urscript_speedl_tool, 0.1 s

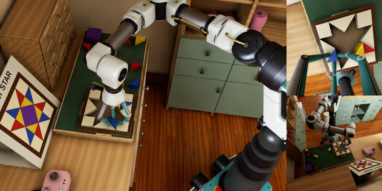R -42 1102 730, 0 100 0, 78 0 63, 29, tips 0 -22 199, 18 10 199, -18 10 199. Base. Camera 1165, 5 79 61, 100 -6 0

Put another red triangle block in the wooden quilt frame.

speedl(in_tool([0.000, 0.000, -0.060, 0.00, 0.00, 0.00]), a=5)
rq_move(209)
set_thumb([0.000, 0.000, 0.000])
set_index([0.000, 0.000, 0.000])
set_middle([0.000, 0.000, 0.000])
set_base([0.000, 0.000, 0.00])
